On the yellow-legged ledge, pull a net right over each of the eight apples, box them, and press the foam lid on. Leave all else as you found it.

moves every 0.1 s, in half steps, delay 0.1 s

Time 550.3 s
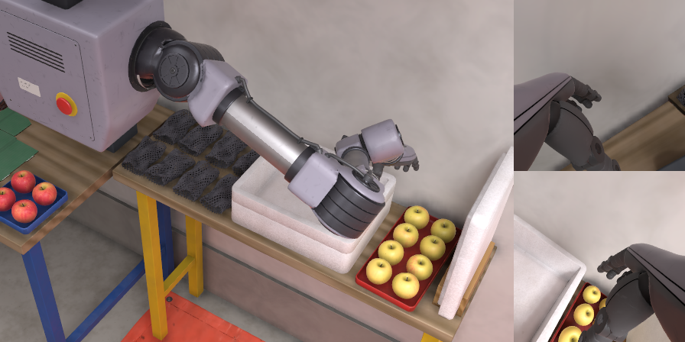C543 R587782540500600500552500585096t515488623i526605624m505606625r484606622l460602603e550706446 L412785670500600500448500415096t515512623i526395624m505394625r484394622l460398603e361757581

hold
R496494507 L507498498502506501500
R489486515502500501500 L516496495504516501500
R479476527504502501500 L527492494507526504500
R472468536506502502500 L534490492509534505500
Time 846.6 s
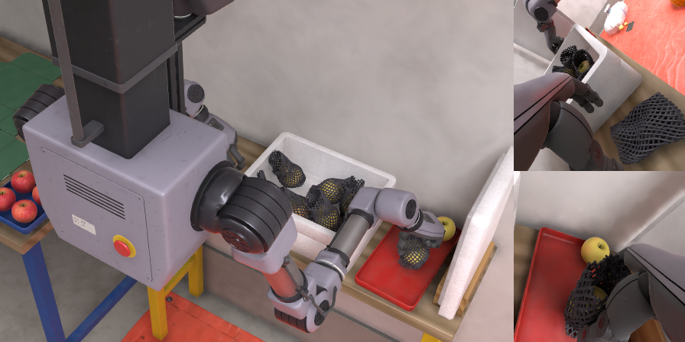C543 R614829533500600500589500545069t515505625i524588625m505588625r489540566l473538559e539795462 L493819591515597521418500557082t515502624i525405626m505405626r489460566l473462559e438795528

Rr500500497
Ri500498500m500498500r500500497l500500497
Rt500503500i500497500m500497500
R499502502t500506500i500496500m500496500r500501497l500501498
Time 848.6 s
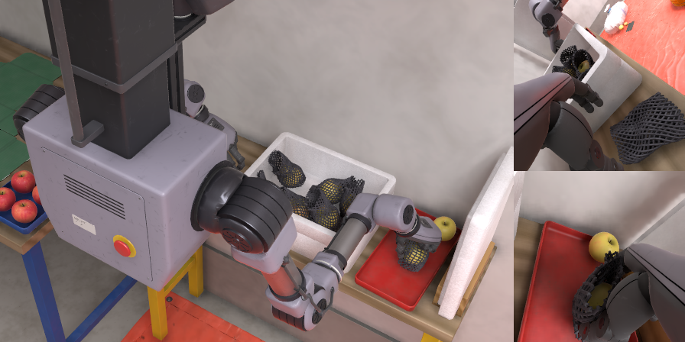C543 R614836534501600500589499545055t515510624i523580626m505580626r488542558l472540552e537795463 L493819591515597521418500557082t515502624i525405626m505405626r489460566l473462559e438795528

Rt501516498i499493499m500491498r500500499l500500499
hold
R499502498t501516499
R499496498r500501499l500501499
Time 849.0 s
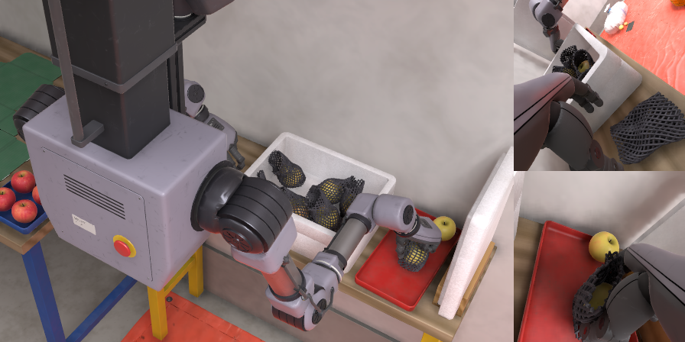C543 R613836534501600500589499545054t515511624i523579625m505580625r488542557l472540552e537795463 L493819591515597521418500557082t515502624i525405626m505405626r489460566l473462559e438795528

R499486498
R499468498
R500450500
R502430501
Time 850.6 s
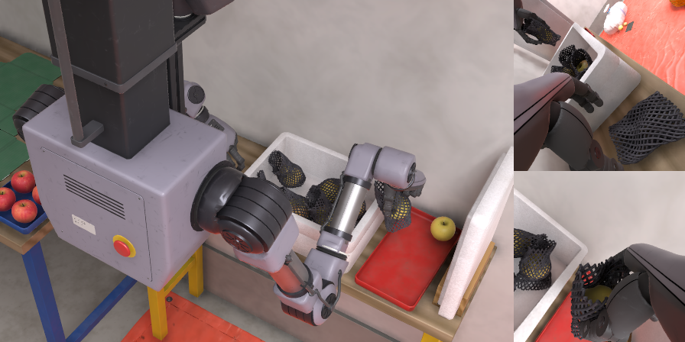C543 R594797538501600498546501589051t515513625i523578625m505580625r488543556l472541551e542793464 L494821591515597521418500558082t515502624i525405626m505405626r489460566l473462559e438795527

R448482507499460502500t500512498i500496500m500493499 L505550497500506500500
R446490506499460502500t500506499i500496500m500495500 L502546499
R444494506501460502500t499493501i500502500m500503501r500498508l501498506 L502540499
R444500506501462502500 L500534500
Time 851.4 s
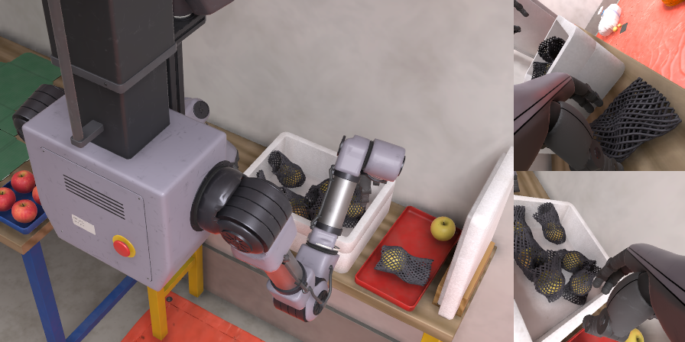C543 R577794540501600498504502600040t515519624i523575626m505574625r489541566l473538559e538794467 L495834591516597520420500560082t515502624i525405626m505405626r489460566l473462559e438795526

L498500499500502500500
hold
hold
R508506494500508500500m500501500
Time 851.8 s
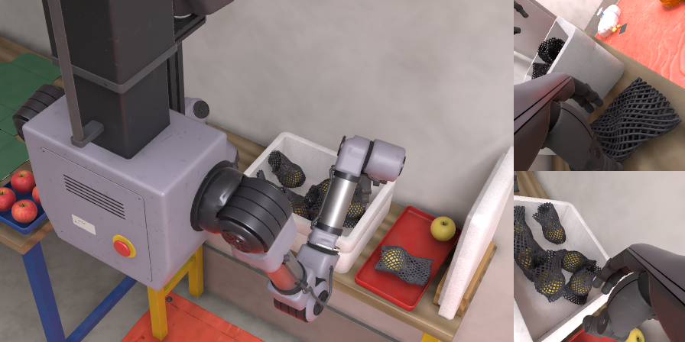C543 R577794540501600498504502600040t515519624i523574626m505574625r489540566l473538559e538794467 L494834591516597520421500561082t515502624i525405626m505405626r489460566l473462559e438795526

R518514489500516500500t500496500i500504499m500504500
R531526482500524500500t500492500i501507499m500508500
R539532476500532500500t500490500i501510500m500510500
R542536473500536500500t500489500i501511500m500511500
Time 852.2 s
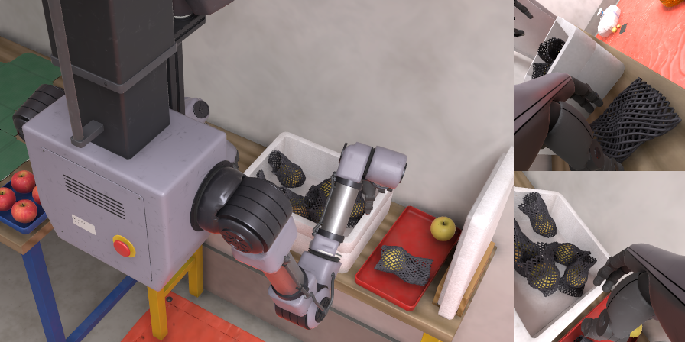C543 R582798536500600498520502598054t515512624i524581625m505582625r489540566l473538559e539795461 L494834591516597520421500561082t515502624i525405626m505405626r489460566l473462559e438795526

R544536472500536500500t500489500i501511500m500511500
R544538472502536501500t500489500i501511500m500511500
R545536470502536499500t500491500i501508500m500508500
R543536469501536498500
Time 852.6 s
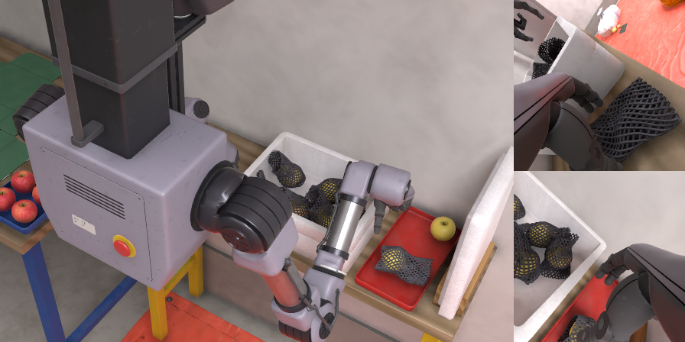C543 R592806530499600499545501590082t514499624i525595625m505595625r489540566l473538559e541796451 L494834591516597520421500561082t515502624i525405626m505405626r489460566l473462559e438795526

R540536470501534498500
R535530475502530499500
R527522481502522499500
R514512490500512500500
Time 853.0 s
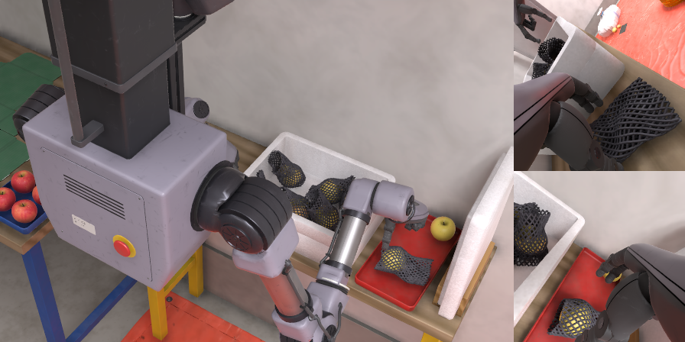C543 R599812525500600500562500578085t514497624i525596625m505597625r489540566l473538559e541796445 L494834591516597520421500561082t515502624i525405626m505405626r489460566l473462559e438795526

hold
hold
R502514501t501502500i500498500m500498500
R504530501t501504500
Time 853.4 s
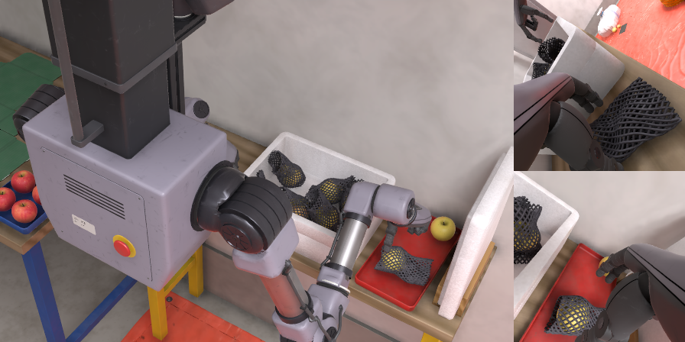C543 R599812525500600500564500577085t514497624i525596625m505597625r489540566l473538559e541796445 L494834591516597520421500561082t515502624i525405626m505405626r489460566l473462559e438795526

R506552502t501508501i500495501m500496500r500500498l500500499
R505562504t500502500i500499500m500499500r500500499l500500501
R503562503t500499500r500500501
R502554501r500500501l500500501
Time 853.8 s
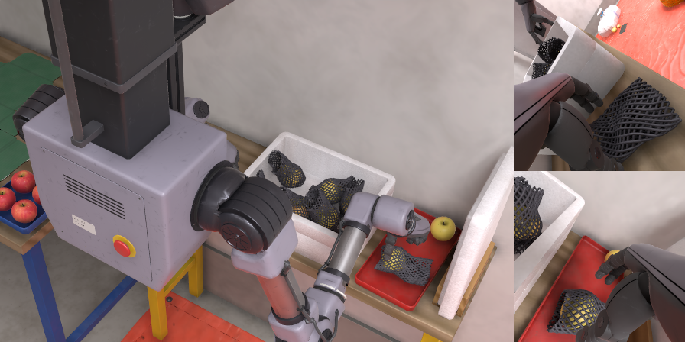C543 R600825525499600500563500577077t515501625i525593625m505594625r489540565l473538560e538797444 L494834591516597520421500561082t515502624i525405626m505405626r489460566l473462559e438795526

R500548500
R500544500t500499500
R500538500
R500528500
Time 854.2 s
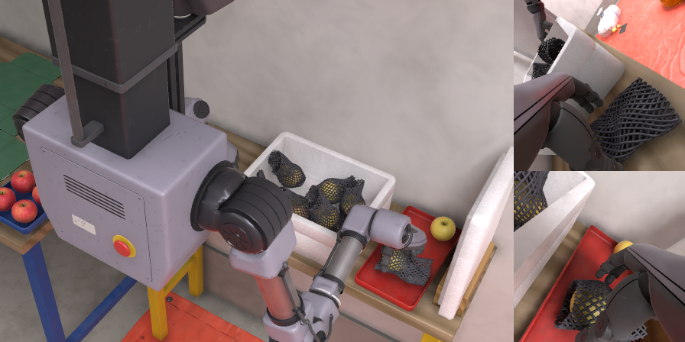C543 R600833525500600500563500577079t515500625i525594625m505594625r489540566l473538560e536798444 L494834591516597520421500561082t515502624i525405626m505405626r489460566l473462559e438795526

R500514500
R500504500
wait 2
Rt500503500i500496500m500496500
Rt500506500i499492500m500493500
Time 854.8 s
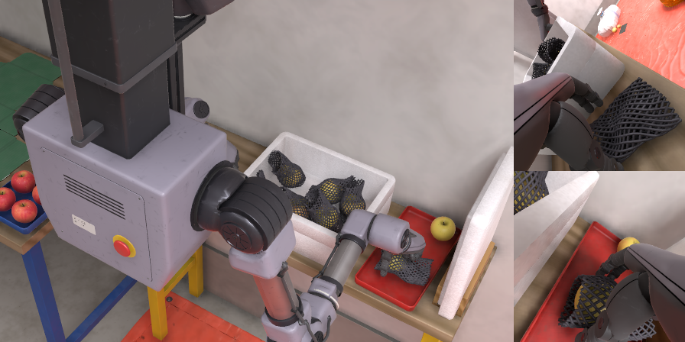C543 R600836525500600500563500577080t515499625i525594625m505594625r489540566l473538560e535798444 L494834591516597520421500561082t515502624i525405626m505405626r489460566l473462559e438795526

Rt500509500i499490500m500490500
Rt500511500i499489500m500490500
Rt500511500i499490500m500489500
Rt500511500i500495500m500495500
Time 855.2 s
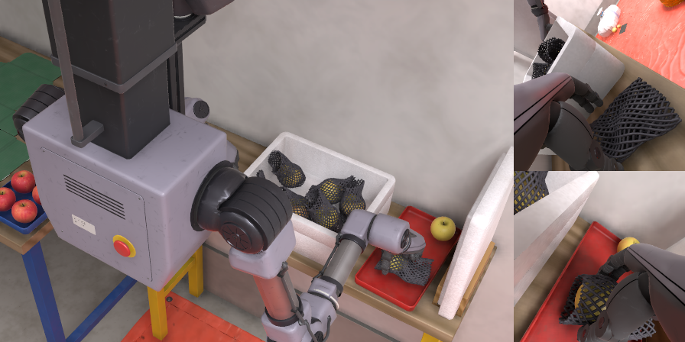C543 R600836525500600500563500577063t515507625i524584625m505584625r489540566l473538560e535798444 L494834591516597520421500561082t515502624i525405626m505405626r489460566l473462559e438795526

Rt500499500i500501500m500495500
Rt500503500i500498500m500498499l500500499
Rt501508500i500495500m500495499r500500498l500500498
Rt501513500i499493500m500494499r500500497l500500497
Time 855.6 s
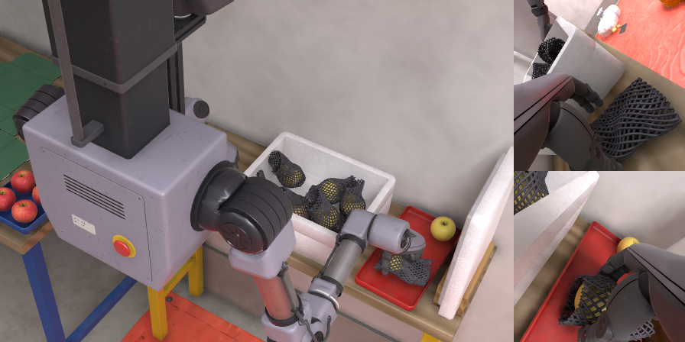C543 R601836525500600500563500577062t515506624i524584625m505582625r489540566l473538559e535798444 L494834591516597520421500561082t515502624i525405626m505405626r489460566l473462559e438795526

Rr500500497
Rt501513500r500500497l500500498
Rr500500497l500500498
Rr500500497l500500498
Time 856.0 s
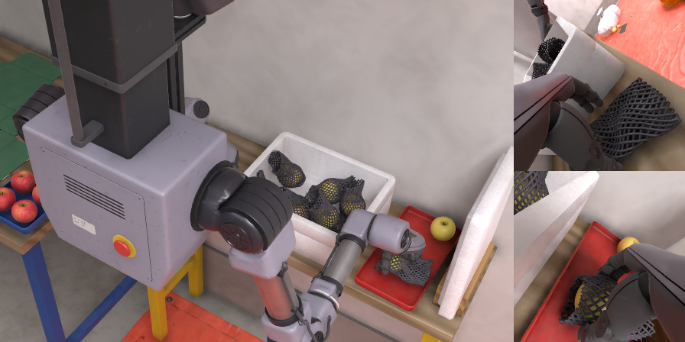C543 R600836525500600500563500577061t515507625i524584626m505582626r489540561l473538556e535798444 L494834591516597520421500561082t515502624i525405626m505405626r489460566l473462559e438795526

Rr500500497l500500498
Rr500501497l500500498 L500504500
R500496500r500501497l500501498 L500510500
R500490500l500501498 L500516500
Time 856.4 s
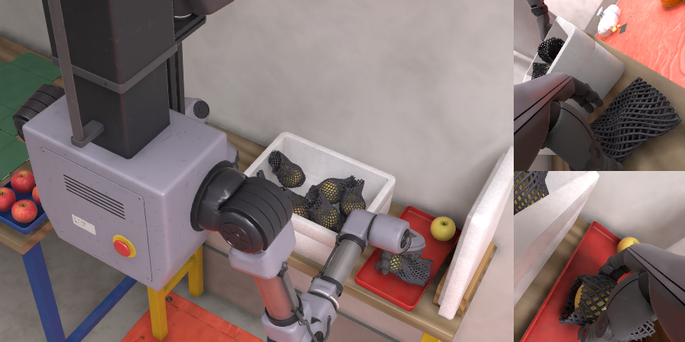C543 R600836525500600500563500577061t515507625i524584626m505582626r488541558l473538554e535798444 L494835591516597520421500561082t515502624i525405626m505405626r489460566l473462559e438795526

R500482500r500501498l500501498 L500518500
R500468500 L500514500
R500454500r500502499l500501499
R502436501 L502502501
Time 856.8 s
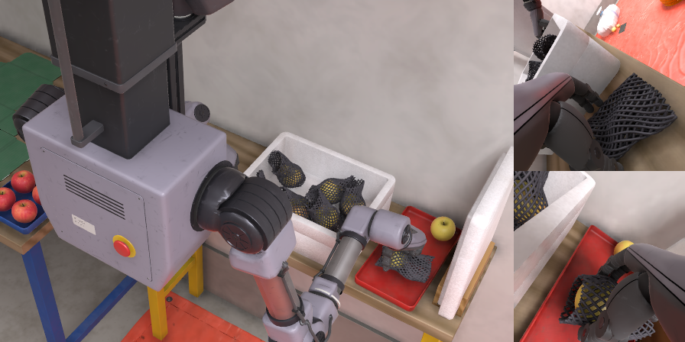C543 R600829525500600500563500577061t515507625i524584626m505582626r488542556l472539552e536797444 L494838591516597520421500561082t515502624i525405626m505405626r489460566l473462559e437795526

R502424501l500501499
R497416503500494500500
R490420505498482499500 L500500500
R483426509496470499500
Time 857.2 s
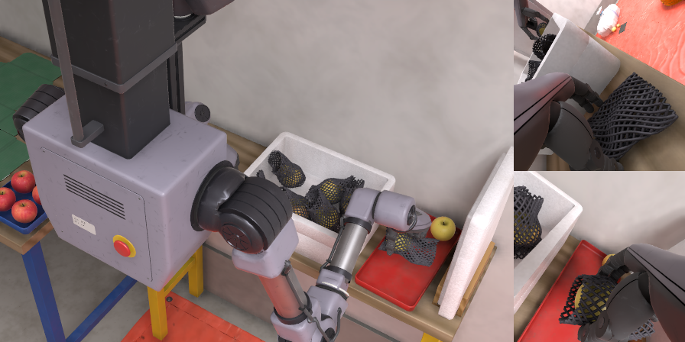C543 R600814526500600500559500580061t515507625i524584626m505582626r488543555l472540551e542796445 L495838591516597520421500561082t515502624i525405626m505405626r489460566l473462559e437795526

R474432515496462499500
R468446517496460499500
R461452517498460499500
R459456517498460499500
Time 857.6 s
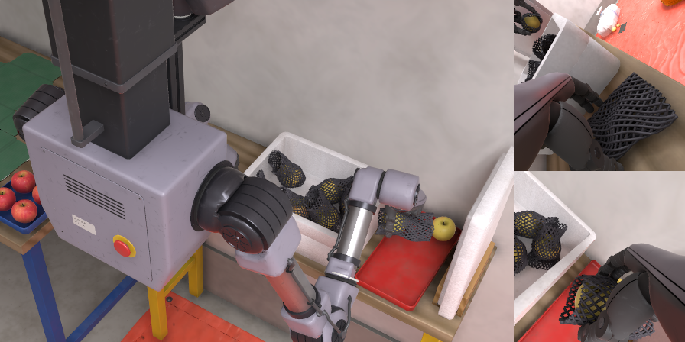C543 R593802529502600498535502593061t515507625i524584626m505582626r488543555l472540551e547794449 L494838591516597520421500561082t515502624i525405626m505405626r489460566l473462559e437795526

R459458517498460501500
R457466518498460501500
R455474518498460501500
R452484519499460502500
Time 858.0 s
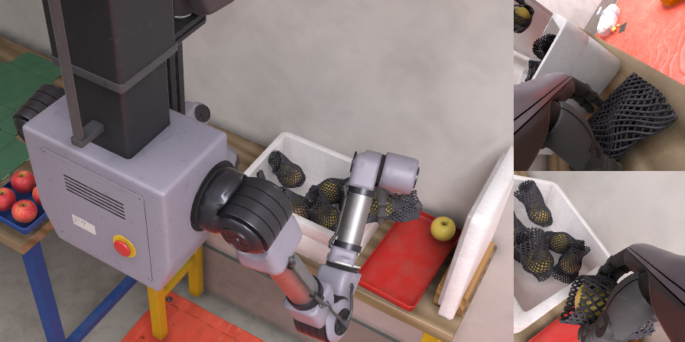C543 R584795532503600497507503600061t515507625i524584626m505582626r488543555l472540551e548793456 L495838591516597520421500561082t515502624i525405626m505405626r489460566l473462559e437795526

R450492518499460502500
R449496518501460504500
R449498516501460504500
R451498516501460504500
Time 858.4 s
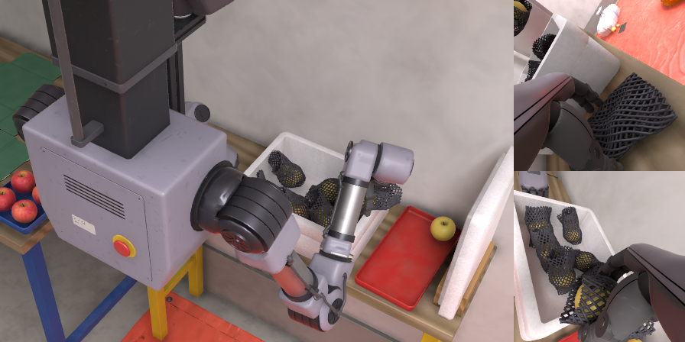C543 R574793536502600497479503598061t515507625i524584626m505582626r488543555l472540551e544793462 L494838591516597520421500561082t515502624i525405626m505405626r489460566l473462559e437795526

R449500516501460502500
R454502513503464503500
R465502510503472503500
R481502507501484502500
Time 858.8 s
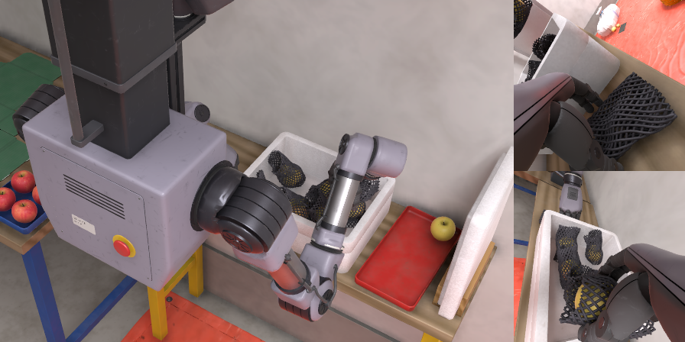C543 R565794539501600499456501590061t515507625i524584626m505582626r488543555l472540551e541793467 L494838591516597520421500561082t515502624i525405626m505405626r489460566l473462559e437795526

R493500504501494502500
hold
hold
hold
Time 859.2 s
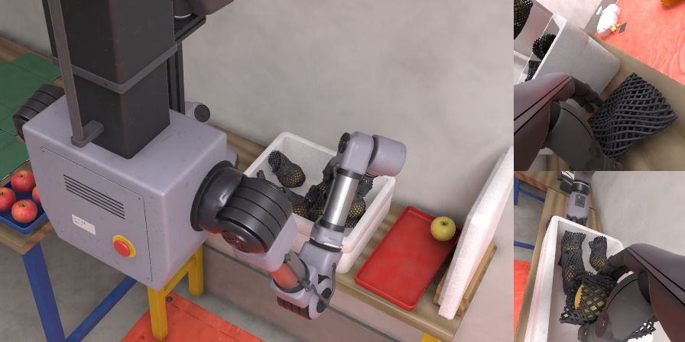C543 R564794539500600500452500588061t515507625i524584626m505582626r488543555l472540551e540793468 L495838591516597520421500561082t515502624i525405626m505405626r489460566l473462559e437795526

R495504503503492503500 Lt500498500i500499499
R491508508507484504500 Lt500494500i500503499m500504499
R486514512511476505500 Lt500491500i499506500m500508500
R480518517514472508500 Lt500490500i499509500m500510500
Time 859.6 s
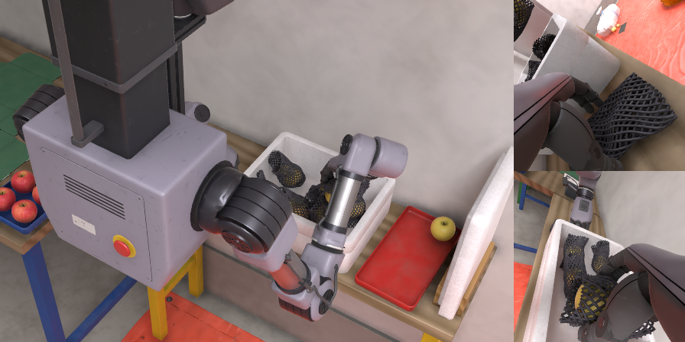C543 R562795541497600504444495583061t515507625i524584626m505582626r488543555l472540551e541793467 L495838591516597520421500561073t515496624i525408625m505409625r489460566l473462559e437795526

R477522520516466509500 Lt500489500i499510500m500511500
R477520520518466510500 Lt500489500i499511500m500511500
R480518519518466510500 Lt500489500i499511500m500511500
R480520519518466510500 Lt500490500i499511500m500511500
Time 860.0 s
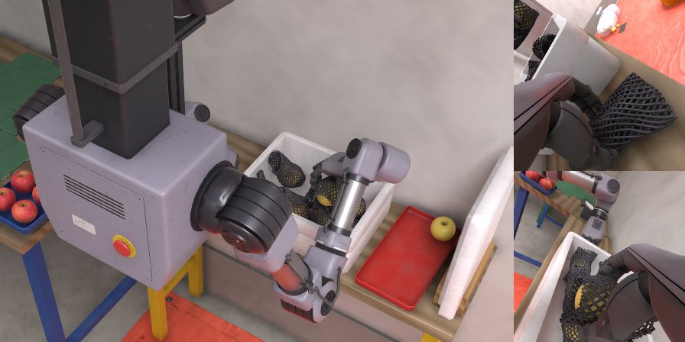C543 R558799545490599513429484568061t515507625i524584626m505582626r488543555l472540551e542793466 L494838591516597520421500561050t515485624i524419625m505421625r489460566l473462559e437795526

R479522521518466510500 Lt500491500i499511500m500511500
R479524521516468509500 Lt500491500i499511500m500511500
R481536513510476507500 Lt500490500i499511500m500511500
R486550506507482504500 Lt500491500i499505500m500505500
